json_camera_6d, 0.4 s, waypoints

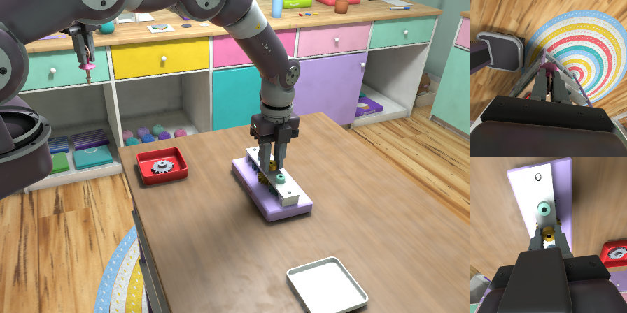R 83 16 933, -3 84 54, -92 19 -34, 25. L -400 -266 1096, -2 84 54, 61 -42 67, 14. Base. Camera 594, 3 -84 -54
{"right": {"position": [0.083, 0.016, 0.933], "rotation": [0.388, 0.509, -0.768, -0.921, 0.188, -0.341], "gripper": 0.025}, "left": {"position": [-0.400, -0.266, 1.096], "rotation": [-0.794, -0.343, 0.502, 0.607, -0.421, 0.674], "gripper": 0.014}, "base": [0.000, 0.000, 0.000]}

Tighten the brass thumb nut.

{"right": {"position": [0.083, 0.016, 0.934], "rotation": [-0.482, 0.456, -0.748, -0.875, -0.282, 0.392], "gripper": 0.000}, "left": {"position": [-0.400, -0.266, 1.095], "rotation": [-0.794, -0.344, 0.502, 0.608, -0.424, 0.671], "gripper": 0.009}, "base": [0.000, 0.000, 0.000]}
